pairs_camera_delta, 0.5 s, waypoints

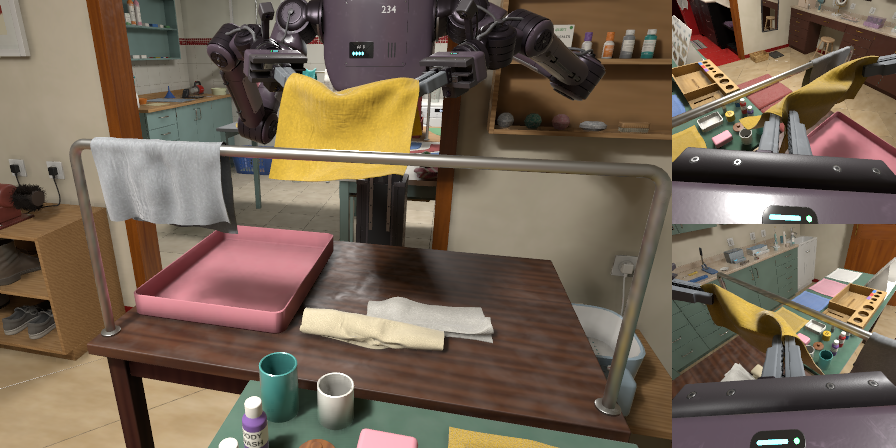R -71 -246 816, 47 60 -65, -86 17 -47, 2. L 128 -222 767, -79 50 -35, -54 -29 79, 9. Base. Camera 510, 0 -94 -35

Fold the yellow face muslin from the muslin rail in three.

R: position x=+38 y=-18 z=+51 rotation rx=+4.1 ry=-1.4 rz=-2.8 grip=-2 | L: position x=+40 y=-26 z=+48 rotation rx=+3.8 ry=+1.1 rz=+0.8 grip=-4
